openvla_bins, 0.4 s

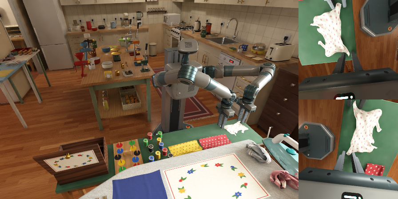R 529 190 1199, 4 84 54, 28 51 -82, 26. L 698 158 1241, 2 85 53, -26 -51 82, 25. Base. Camera 1633, -3 -84 -54

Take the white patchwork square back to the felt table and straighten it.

128 128 128 128 128 128 45 128 128 128 128 128 128 51 128 128 128
